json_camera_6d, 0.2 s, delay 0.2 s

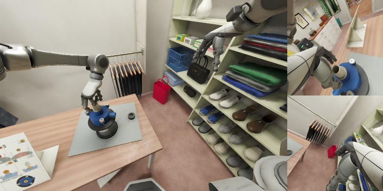R 261 -145 410, 0 74 68, -13 -67 73, 104, tips 9 -10 133, 25 112 135, 7 113 135, -11 113 131. L -278 46 548, -1 73 68, 36 -63 68, 67, tips 12 -9 134, 25 -92 135, 7 -93 136, -11 -43 71. Base. Camera 700, 0 -73 -68
{"right": {"position": [0.261, -0.145, 0.410], "rotation": [-0.991, 0.090, -0.099, -0.134, -0.672, 0.728], "gripper": 0.104, "thumb": [0.009, -0.010, 0.133], "index": [0.025, 0.112, 0.135], "middle": [0.007, 0.113, 0.135], "ring": [-0.011, 0.113, 0.131]}, "left": {"position": [-0.278, 0.046, 0.548], "rotation": [-0.932, -0.252, 0.260, 0.362, -0.634, 0.683], "gripper": 0.067, "thumb": [0.012, -0.009, 0.134], "index": [0.025, -0.092, 0.135], "middle": [0.007, -0.093, 0.136], "ring": [-0.011, -0.043, 0.071]}, "base": [0.000, 0.000, 0.000]}

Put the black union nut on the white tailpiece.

{"right": {"position": [0.261, -0.145, 0.410], "rotation": [-0.991, 0.090, -0.099, -0.134, -0.673, 0.727], "gripper": 0.104, "thumb": [0.009, -0.010, 0.133], "index": [0.025, 0.112, 0.135], "middle": [0.007, 0.113, 0.135], "ring": [-0.011, 0.113, 0.131]}, "left": {"position": [-0.220, 0.002, 0.553], "rotation": [-0.867, -0.344, 0.361, 0.498, -0.590, 0.635], "gripper": 0.067, "thumb": [0.012, -0.009, 0.134], "index": [0.025, -0.092, 0.135], "middle": [0.007, -0.093, 0.136], "ring": [-0.011, -0.043, 0.071]}, "base": [0.000, 0.000, 0.000]}
